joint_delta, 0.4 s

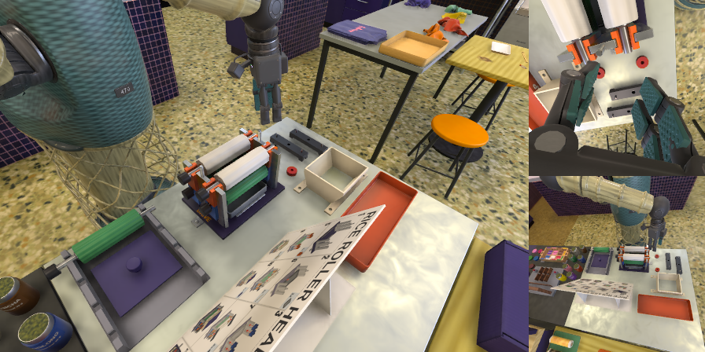R joints 130 19 63 108 -60 -65 30, 645 85 1067, 9 8 -99, -71 70 -1, 52. Torso joints 582. Base. Camera 914 -418 1432, -32 60 -73, 86 51 5

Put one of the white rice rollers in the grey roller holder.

R495578506556496451322500
